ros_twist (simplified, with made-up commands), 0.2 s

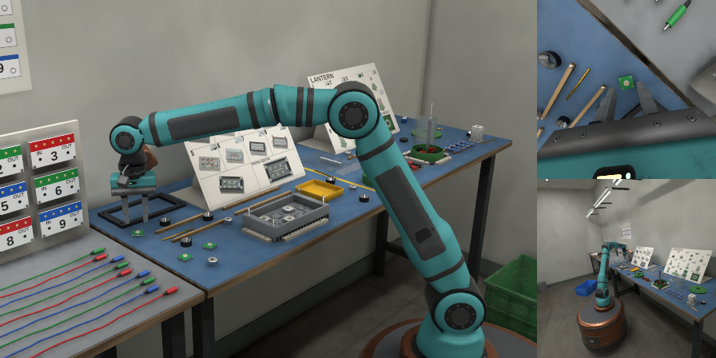R 728 516 51, 0 0 -100, 63 78 0, 36. Base. Camera -509 1401 730, 62 -70 -36, -75 -66 1

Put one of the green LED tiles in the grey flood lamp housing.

twist: {linear: {x: -0.001, y: -0.004, z: -0.044}, angular: {x: 0.00, y: 0.00, z: 0.00}}
gripper: {position: 0.040}
cmd_vel: {linear: {x: 0.000, y: 0.000}, angular: {z: 0.00}}
